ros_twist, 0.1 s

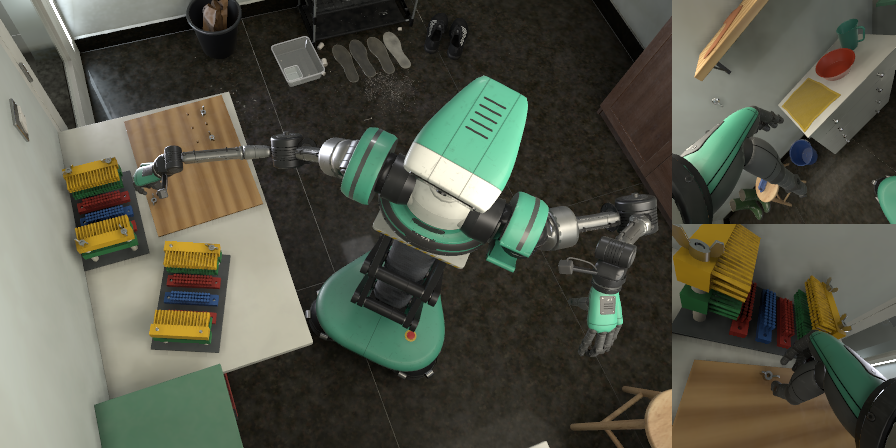R 213 -826 69, 1 1 -100, 38 -92 -1, 17, tips 15 25 124, 15 69 126, 6 44 74, -10 40 66, -21 39 59. L 198 401 482, 1 0 -100, -87 -50 -1, 96, tips 15 12 123, 21 -106 124, 4 -106 125, -13 -107 122, -28 -104 102. Base. Camera 783 -35 1766, -40 -12 -91, -43 90 7

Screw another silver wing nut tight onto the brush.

right_twist: {linear: {x: -0.004, y: -0.002, z: -0.013}, angular: {x: 0.00, y: 0.00, z: 0.00}}
right_gripper: {position: 0.017}
right_thumb: {thumb_x: 0.000, thumb_y: 0.000, thumb_z: 0.000}
right_index: {index_x: 0.000, index_y: 0.000, index_z: 0.000}
right_middle: {middle_x: 0.000, middle_y: 0.000, middle_z: 0.000}
right_ring: {ring_x: 0.000, ring_y: 0.000, ring_z: 0.000}
right_little: {little_x: 0.000, little_y: 0.000, little_z: 0.000}
left_twist: {linear: {x: 0.000, y: 0.000, z: 0.000}, angular: {x: 0.00, y: 0.00, z: 0.00}}
left_gripper: {position: 0.096}
left_thumb: {thumb_x: 0.000, thumb_y: 0.000, thumb_z: 0.000}
left_index: {index_x: 0.000, index_y: 0.000, index_z: 0.000}
left_middle: {middle_x: 0.000, middle_y: 0.000, middle_z: 0.000}
left_ring: {ring_x: 0.000, ring_y: 0.000, ring_z: 0.000}
left_little: {little_x: 0.000, little_y: 0.000, little_z: 0.000}
cmd_vel: {linear: {x: 0.000, y: 0.000}, angular: {z: 0.00}}
